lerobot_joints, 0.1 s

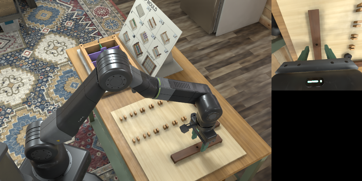R joints 63 49 63 -1 68 -15, 274 -578 66, 0 0 -100, 74 68 0, 54. Torso joints 348. Base. Camera -395 -523 1084, 63 20 -75, 30 -96 -1
{"j1.pos": 62.5, "j2.pos": 48.7, "j3.pos": 63.2, "j4.pos": -0.6, "j5.pos": 68.0, "j6.pos": -14.8, "grip.pos": 49, "t1.pos": 347.7, "forward.pos": 0.0, "left.pos": 0.0, "turn_left.pos": 0.0}

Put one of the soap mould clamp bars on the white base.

{"j1.pos": 62.5, "j2.pos": 49.0, "j3.pos": 63.6, "j4.pos": -0.7, "j5.pos": 67.1, "j6.pos": -14.6, "grip.pos": 49, "t1.pos": 347.8, "forward.pos": -0.1, "left.pos": -0.1, "turn_left.pos": 0.0}
